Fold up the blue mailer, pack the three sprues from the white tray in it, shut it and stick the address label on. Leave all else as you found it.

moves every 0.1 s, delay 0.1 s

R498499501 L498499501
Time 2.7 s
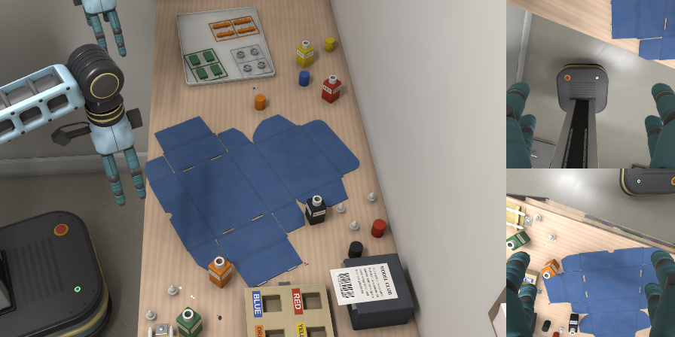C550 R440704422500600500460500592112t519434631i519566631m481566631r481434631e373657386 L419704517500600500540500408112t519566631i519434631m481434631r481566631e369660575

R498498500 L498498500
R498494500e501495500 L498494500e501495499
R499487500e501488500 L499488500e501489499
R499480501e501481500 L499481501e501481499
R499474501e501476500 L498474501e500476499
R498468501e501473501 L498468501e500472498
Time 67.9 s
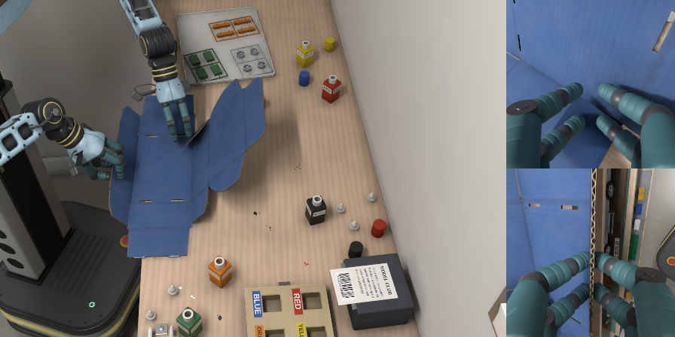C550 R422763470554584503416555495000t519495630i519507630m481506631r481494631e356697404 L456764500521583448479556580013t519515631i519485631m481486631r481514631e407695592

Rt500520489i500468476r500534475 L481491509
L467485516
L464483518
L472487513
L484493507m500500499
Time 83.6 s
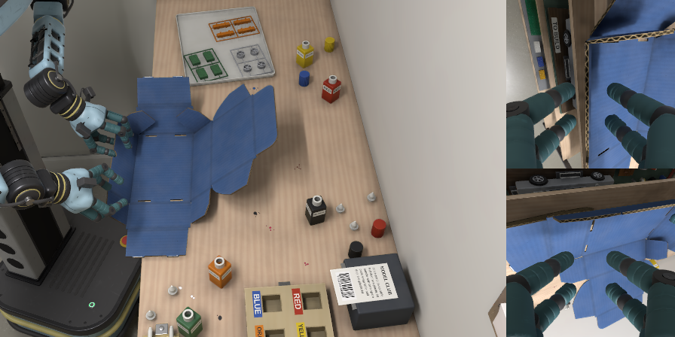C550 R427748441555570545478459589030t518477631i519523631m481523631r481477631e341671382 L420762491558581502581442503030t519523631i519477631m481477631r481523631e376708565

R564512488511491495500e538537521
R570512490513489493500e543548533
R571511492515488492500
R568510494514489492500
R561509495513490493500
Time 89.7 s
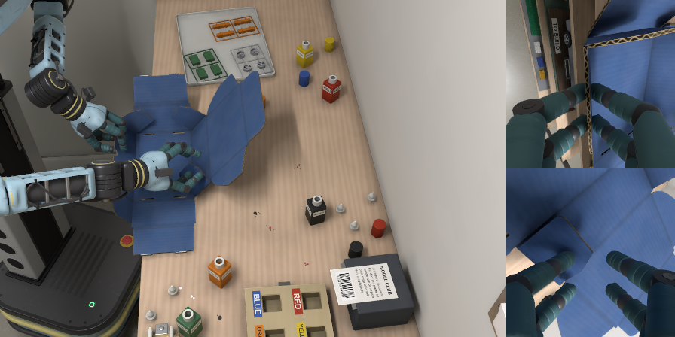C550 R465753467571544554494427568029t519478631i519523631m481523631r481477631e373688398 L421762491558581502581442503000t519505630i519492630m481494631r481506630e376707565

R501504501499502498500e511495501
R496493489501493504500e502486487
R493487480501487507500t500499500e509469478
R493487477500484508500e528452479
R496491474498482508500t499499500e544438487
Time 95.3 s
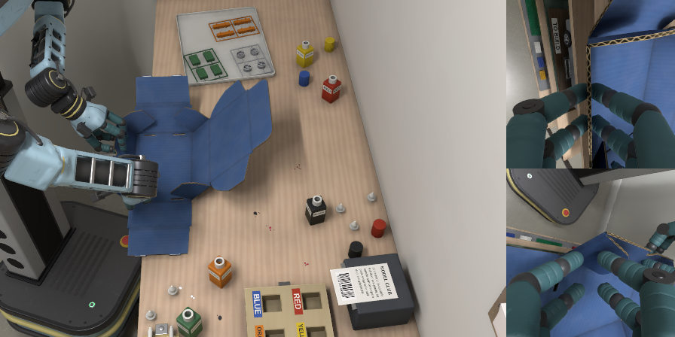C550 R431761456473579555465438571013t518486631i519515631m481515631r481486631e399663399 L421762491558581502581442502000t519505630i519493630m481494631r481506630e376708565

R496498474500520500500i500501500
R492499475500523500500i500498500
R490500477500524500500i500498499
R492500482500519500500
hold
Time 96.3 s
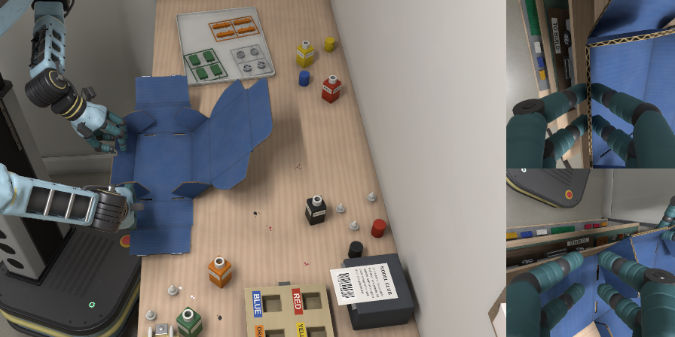C550 R430760442495579561493438578013t518486631i519515631m481514631r481486631e387659387 L421762491558581502581442502000t519505630i519492630m481494631r481506630e376708565

R493502493493505487500t500485500i500515500m500515500r500484500e481493487
R491502490490507481500t500477500i500523500m500523500r500477500e473492483
R491502490490507480500e472492484
R492501492491506482500e478493488
R494500495493505485500e489491493
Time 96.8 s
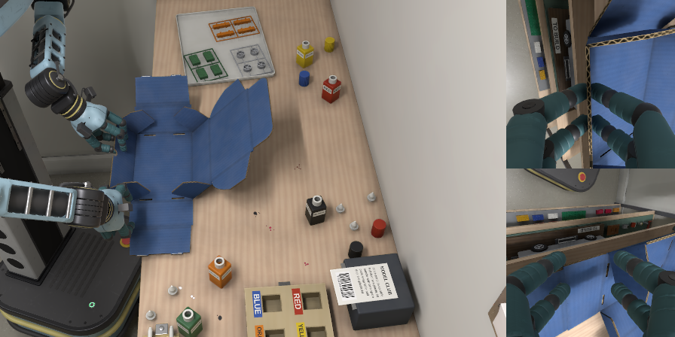C550 R428761439512584554489447584051t518466632i519533631m481532631r481468632e380657382 L421762491558581502581442502000t519505630i519492630m481494631r481506630e376708565

R495501496494505488500e496490496
R496501496495504489500e501491498
R494501500496503488500r500499500e475511494
R493501499495504486500e450528492
R493502494493505485500e434537494
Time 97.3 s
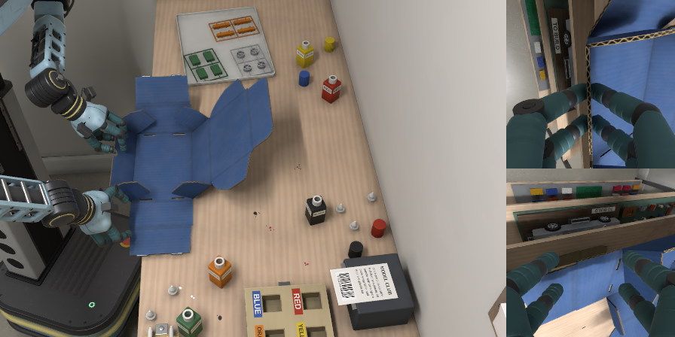C550 R427762437530584546485457589059t518462631i519538631m481537631r481463631e376655380 L421763491558581502581442502000t519505630i519492630m481494631r481506630e376707565

R493502487490507482500
R494502485489508481500e432535507
R494502486490507482500e433534514
R495501488491506484500e435535522
R495502489492506486500e436535529 Lm500534474r500467476
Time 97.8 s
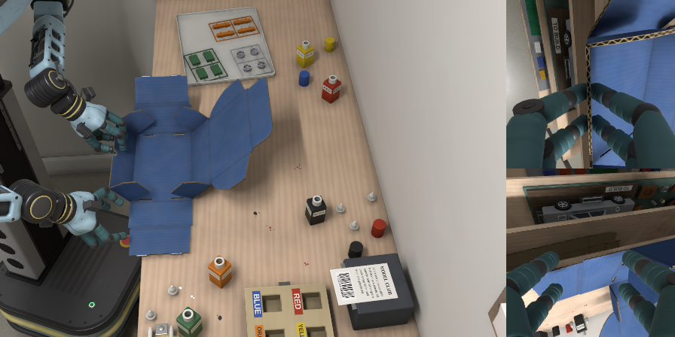C550 R424763435551579535483469594059t518462631i519538631m481537631r481462631e351670380 L421762491558581502581442502000t519505630i519492630m481494631r481506630e376707565

R494503488492506487500e437534537
R492504487491507485500e432537552
R489506485490508483500e430537567
R486507483488509481500e435533576
R485508482488510480500e447526576
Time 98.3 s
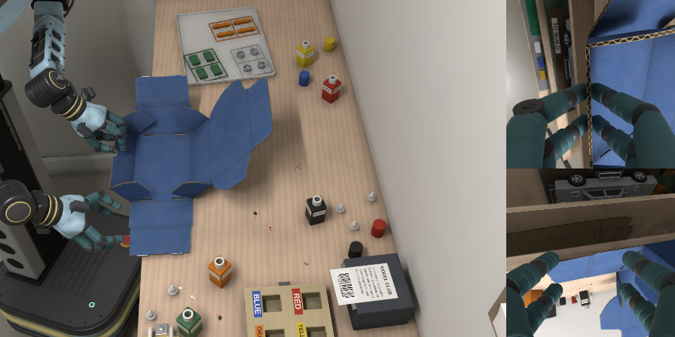C550 R424763432568569525484481597059t518462631i519538631m481537631r481462631e326684395 L421762491558581502581442502000t519505630i519492630m481494631r481506630e376707565

R486511485488510481500
R489515489489509483500
R494524498492506488500
R499534506
R503539511498502497500e520520517
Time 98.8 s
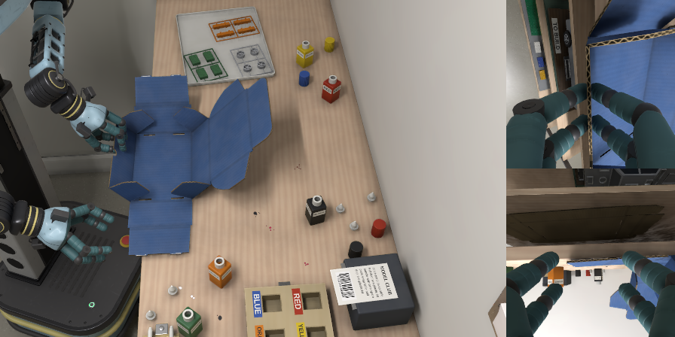C550 R420766426584553509492497600059t518462631i519538631m481537631r481462631e313692419 L420762491558581502581442502000t519505630i519492630m481494631r481506630e376707565

R505540513e524519509
R508531510e523515504
R511520507e519511502
R517509505e517509501
R522502503e517508500
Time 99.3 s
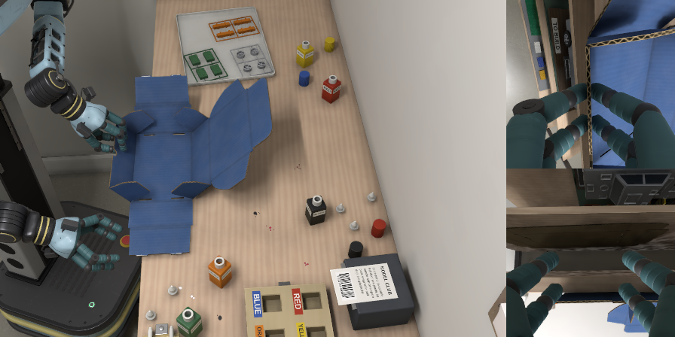C550 R422780430587549505494500600059t518462631i519538631m481537631r481462631e321699423 L421762491558581502581442502000t519505630i519492630m481494631r481506630e376708565

R522498502e514507500
R518496502e510504501
R511489501e501501502
R506481501e492497503
R502475503
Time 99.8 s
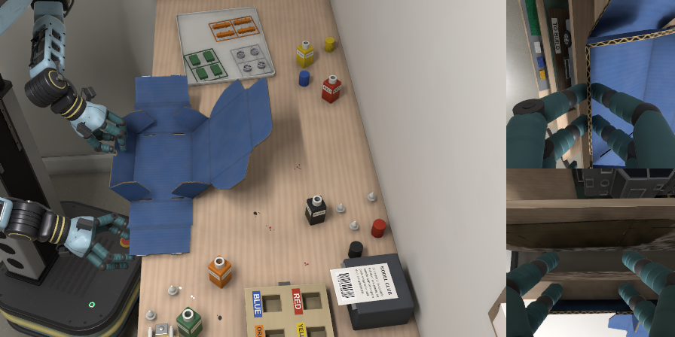C550 R430780431587550505494500600059t518462631i519538631m481537631r481462631e326701424 L421762491558581502581442502000t519505630i519492630m481494631r481506630e376707565

R500472506
R500472508m500501500
R500472511
R502473513501500500500
R504474514502500501500m500503500e489499528 Lt499483491i501531479
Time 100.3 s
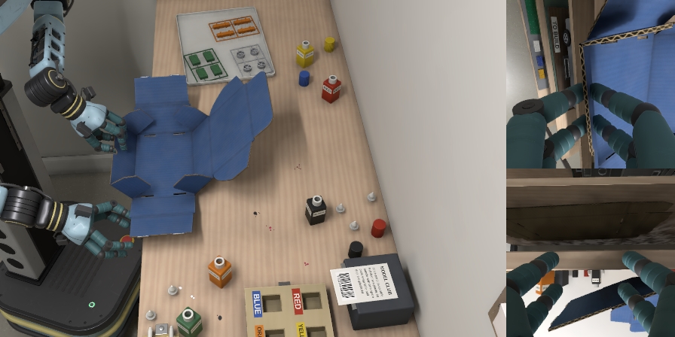C550 R430771432586550505494500600059t518462631i519538631m481537631r481462631e319700429 L421762491559581501581441503000t519504630i519492630m481495630r481507630e376707565

R506477514506499505500e495502530
R509480514511499509500
R511483515516498512500m500504500
R513485515518498514500m500505500
R514488516518497516500 Lt500485492i501533478m501531476r501465475
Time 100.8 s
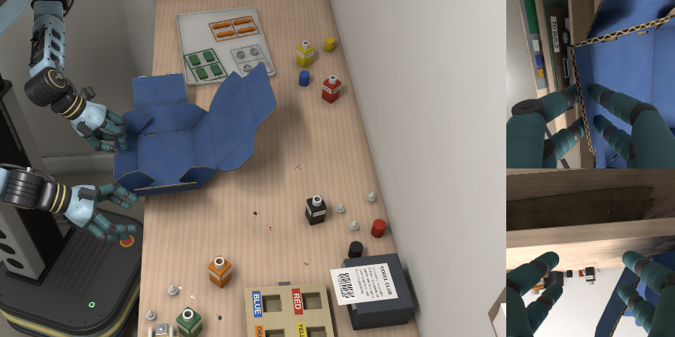C550 R433762438582556511493490599059t518462631i519538631m481536631r481462631e318701440 L421762491559581501581441504000t518503630i519490631m481496630r481508631e376708566

R515490516518497517500m500506500e526511499
R514493517516496518500e528512492
R513496518515496517500e529511490
R509500519511496514500e524509496 Li501533477
R505503521507497510500m500501501
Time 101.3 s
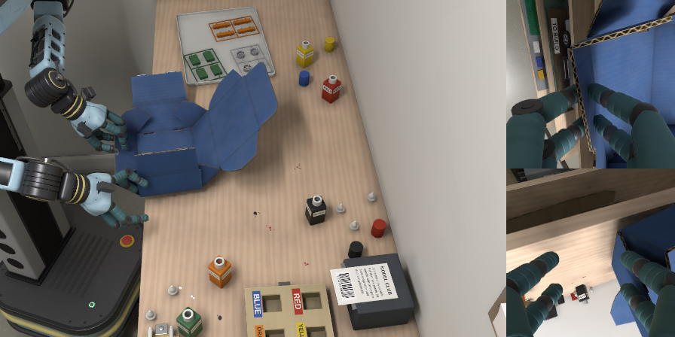C550 R438758444567568529494466594056t518462631i519535631m481540631r481462631e327705440 L421762492559581502581441504000t519503630i519490631m481496630r481508631e376708565

R502505523i500507501m500498500
R501506523i500511501m500497500
R501503509i500514502
R501498493i500517502
R500495481i500520501 Li501533477m501531476r501464474
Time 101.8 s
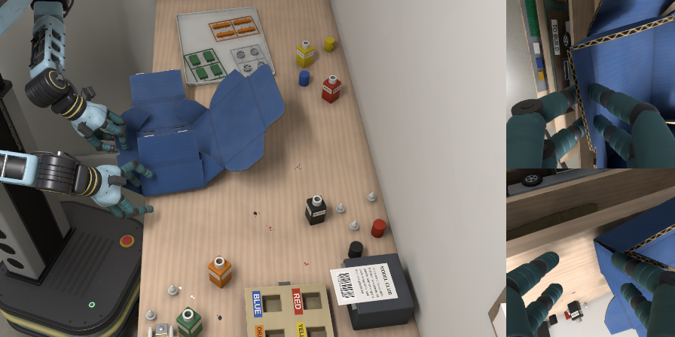C550 R439760451560572535494460591049t518462631i519527630m481539631r481462631e331706442 L421762492559581503581441504000t519503630i519490630m481496630r481509631e376708565

R498495475i500519500
R492497473i500516499
R486499473i500512499
R476498473498500500500
R468495474496500500500i500504500
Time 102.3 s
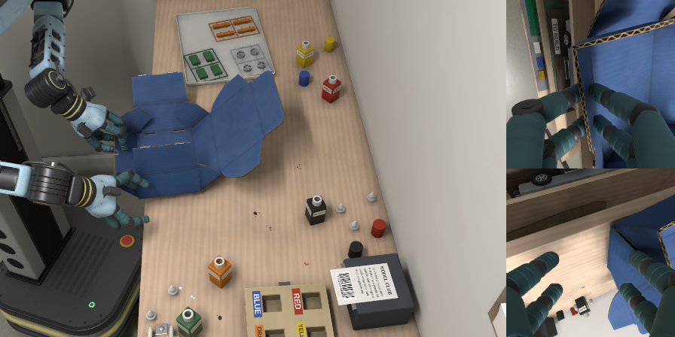C550 R437758442560572535494460591066t518462631i519545631m481539631r481462631e330706436 L421762491558581502581442503000t519504630i519491630m481495630r481508631e376708565

R462492474495500500500i500500501 Lm501531476r501464473
R460491475495500499500i500492501
R469493482496500500500i500490500
Ri500491500
hold
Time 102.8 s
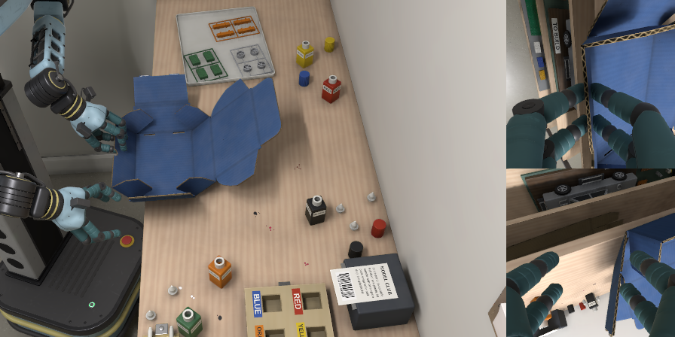C550 R423756432560574531494465593065t518462631i519543631m481538631r481462631e317700432 L421762491558581502581442503000t519505631i519492630m481495630r481507630e376708565

hold
hold
hold
R493487490t500505500i500495500m500495500r500505500
R487475480
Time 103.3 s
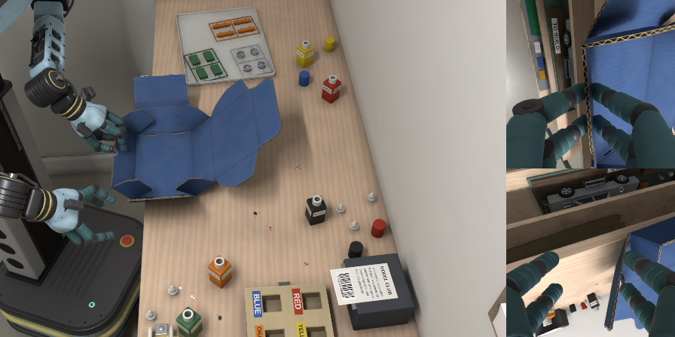C550 R421755431560574531494466594060t518462631i519539631m481538631r481462631e316699432 L421762491558581502581442502000t519505631i519492630m481495630r481507630e376708565

R482466472t500505500i500495500m500495500
R481464471t500505500i500495500m500495500r500505500
R486473479i500495500m500495500r500505500
R492485488t500503499i500496499r500505499
Rt500509498i500487497m500487497r500513497
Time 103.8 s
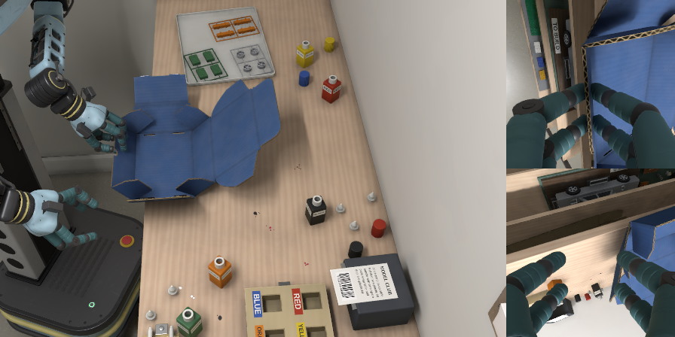C550 R415744422560574531495465594046t518470631i519532631m481532631r481469631e310694427 L421762491558581502581442502000t519505631i519492630m481495630r481507630e376708565

Rt500501500i500498500m500498500r500501500
hold
hold
R500499501
R504497504501500498500
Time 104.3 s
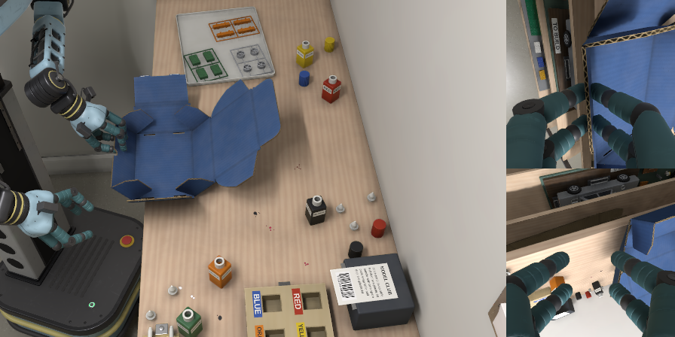C550 R415743420560574531494466594040t518472631i519528631m481528631r481472631e310693426 L421762491558581502581442502000t519505631i519492630m481495630r481507630e376708565

R512492511503500493500i500501500m500501500e502501500
R525484521507499487500e505504500
R538472532512500479500e509507500
R550459541518501472500e514510502
R559445545523504466500e518513503
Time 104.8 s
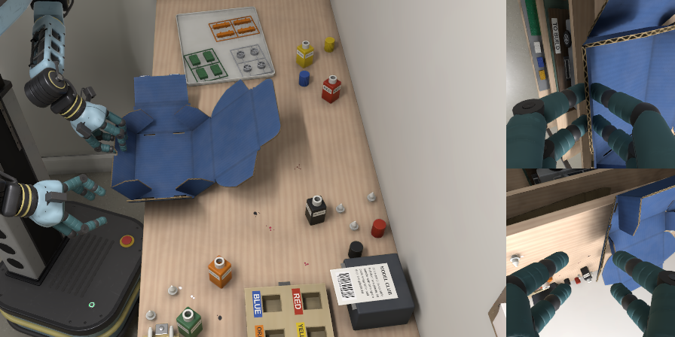C550 R423737427570561537488459590041t518472631i519529631m481529631r481471631e311694426 L421762491558581502581442502000t519505631i519492630m481495630r481507630e376708565

R564433544528509463500e522515503
R564426538532515463500e526517504
R561427528536521467500e530518504
R557438519539526476500e534518505
R552459515540528488500e537517506
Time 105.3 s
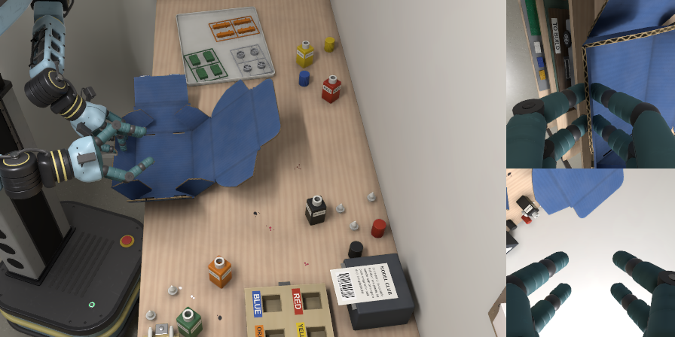C550 R449709442593505536476434572041t518471631i519529631m481529631r481471631e320700427 L421762491558581502581442502000t519505631i519492630m481495630r481507630e376708565

R547487520540527503500e540516508
R540517533536521519500e542515508
R531542550529513534500e545513505
R520559562514503545500e551509496
R512563559494492550500e559504485 Lt499483490i501531478m501531477r501465473
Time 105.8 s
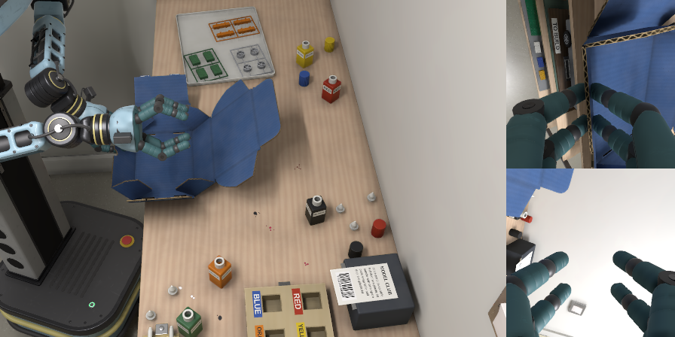C550 R466709452599508506506407536041t518471631i519529631m481529631r481471631e336706430 L421762491558581502581442502000t519505631i519492630m481495630r481507630e376708565

R505557543473480550500e567497474
R498545523460469547500e571489468
R489532507455461544500e569482466
R481520496457456541500e565476468
R475509490461454538500e558473472
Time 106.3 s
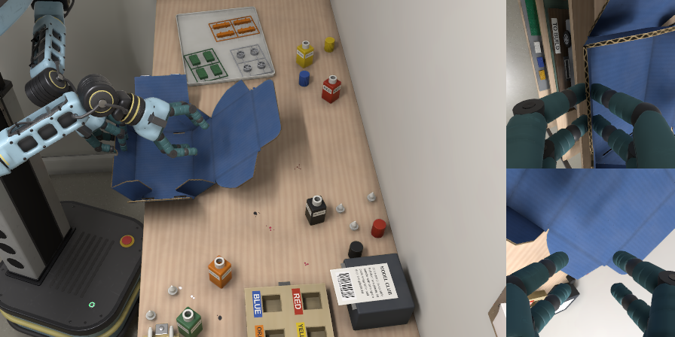C550 R467730465571569513539446574041t518471631i519529631m481529631r481471631e360706422 L421762491558581502581442502000t518505630i519492630m481495630r481507630e376708565

R472501485467456534500
R472495483473460530500
R475492483479466525500
R480491486485474520500
R486492490491482513500
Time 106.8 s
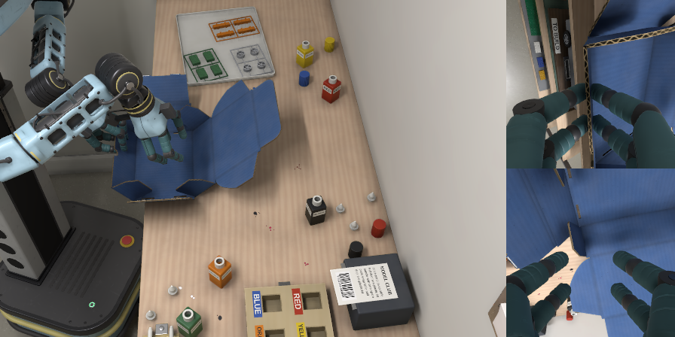C550 R456731459530595506502493600041t518471631i519529631m481529631r481471631e378696412 L421762491558581502581442502000t518505630i519492630m481495630r481507630e376707565

R492495494495490508500
hold
hold
hold
R499499501
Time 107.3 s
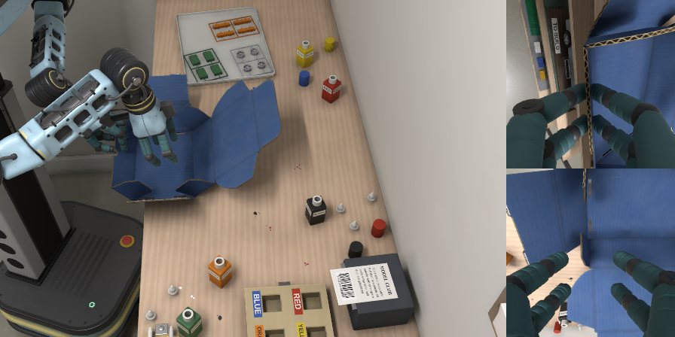C550 R453730457520598504491498600041t518471631i519529631m481529631r481471631e382693411 L421762491558581502581442502000t518505630i519492630m481495630r481507630e376707565

hold
R500502500
R505518499499500501500
R510536497499501502500
R513546497498501503500
R512547497
R509542498
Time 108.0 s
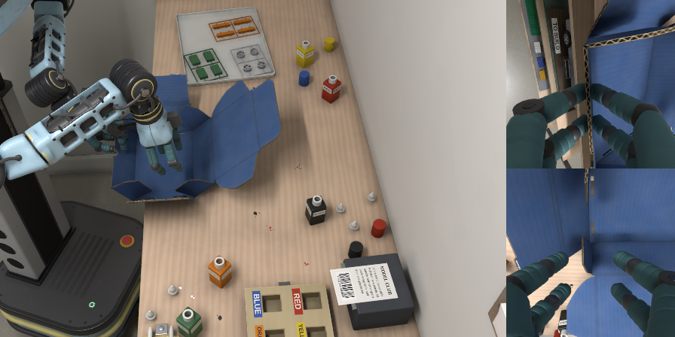C550 R456738456518598502492499600041t518471631i519529631m481529631r481471631e383694413 L421762491558581502581442502000t518505630i519492630m481495630r481507630e376707565

R507537500
R505534501
R504530501
R502521501
R501512500
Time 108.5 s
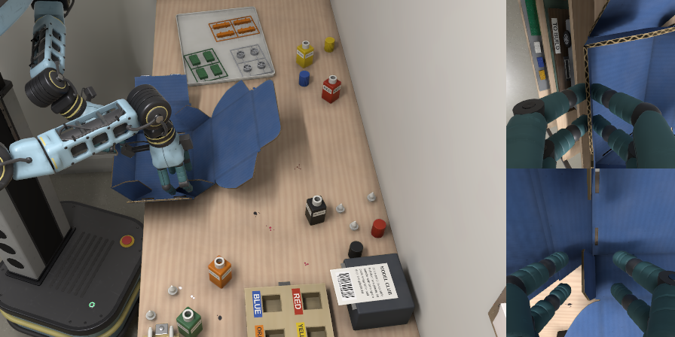C550 R460754456517599502492500600041t518471631i519529631m481529631r481471631e384695417 L421762491558581502581442502000t518505630i519492630m481495630r481507630e376707565

Lt500482490i500530479r500464472
hold
hold
hold
Rm500493501r500507501
Rm500490499r500511499
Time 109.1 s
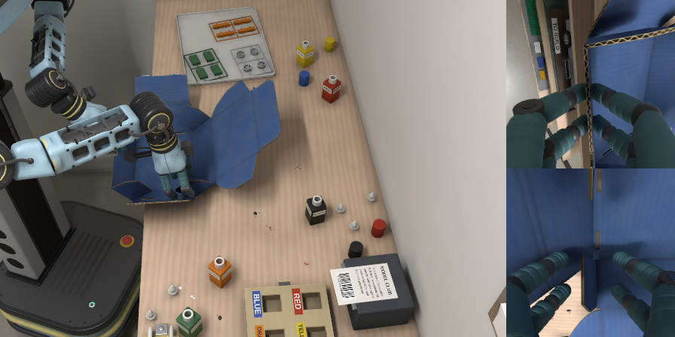C550 R460757456517598501492500600041t518471631i519529631m481529631r481471631e384696418 L421762491558581502581442502000t518505630i519492630m481494630r481507630e376707565

Rm500489499r500511499
Rm500489498r500512498
Rm500490498r500511498
Rm500490498r500510498
Rm500491498r500510497
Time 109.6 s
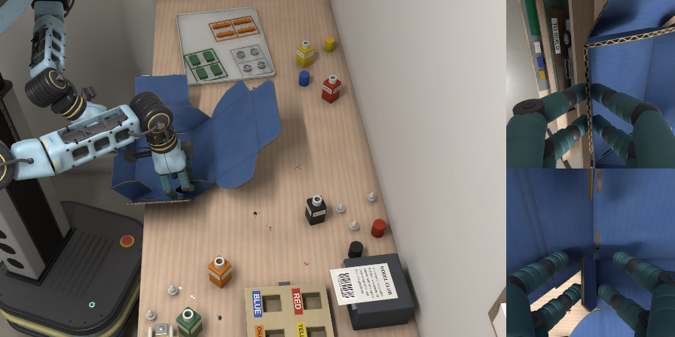C550 R460757456517598501492500600041t518471631i519529631m481514630r481487630e384696418 L421762491558581502581442502000t518505630i519492630m481494630r481507630e376707565

Rm500491498r500510497
Rm500491498
Rm500491498r500509497
Rm500490497r500510496
Rr500511495
Rr500513494
hold
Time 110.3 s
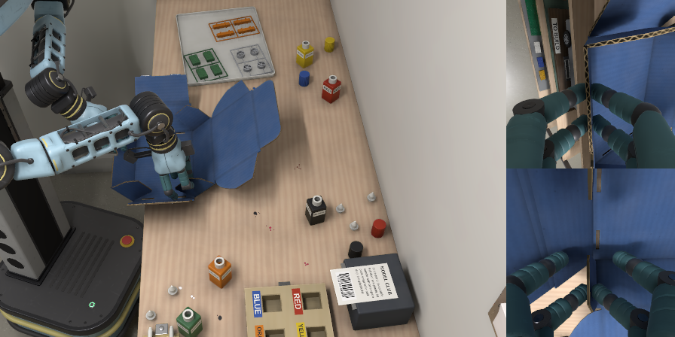C550 R460757456517598502492500600041t518471631i519529631m481508630r481493629e384696418 L421762491558581502581442502000t518505630i519492630m481494630r481507630e376707565

R498500501 L500500501500500501500
R494500501 L503499501499498507500
R489501501 L506498502499497515500
R486502500 L509498501499496520500
R484503499 L510497500499497523500
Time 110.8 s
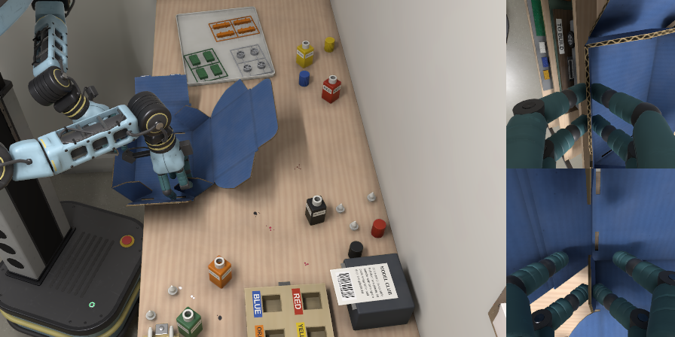C550 R459757456518598502492500600041t518471631i519529631m481508630r481493629e383696417 L421763492553585502585447504000t518505630i519492630m481494631r481506630e377708565

R484504498 L510497499498498524500
R484505497500501500500 L510497499498499524500
R485506497 L510498499498500523500
R485507497 L510498499498500522500
R486507498500501501500 L510499500499500521500
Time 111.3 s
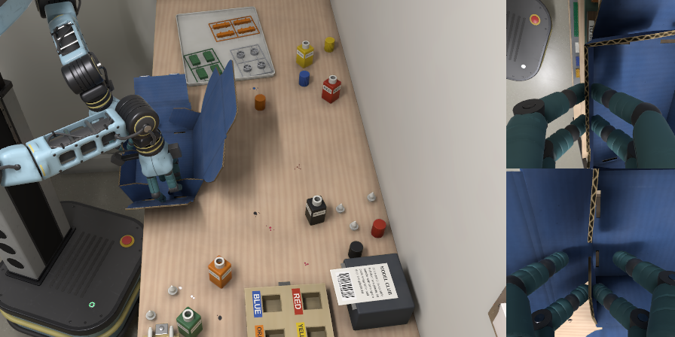C550 R453758455518598501492500600041t518471631i519529631m481508630r481494629e378697415 L424762492527596502596473506000t518505630i519493630m481493631r481506630e381709560

R487508498 L510499500499500519500e513502482
R488508499 L507500500499500514500
R489508500
R490508500
R492508501
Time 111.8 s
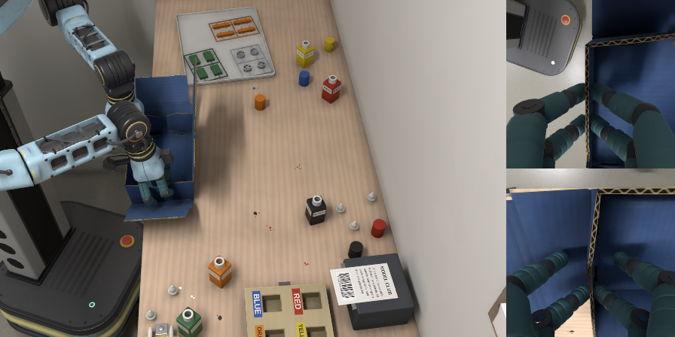C550 R448761454517599501493500600041t518471631i519529631m481508630r481494629e375698413 L428761491502600500600498506000t518505630i519493630m481493631r481505630e385709555

R495506500
Lr500467474
hold
R498502501500500500500
hold
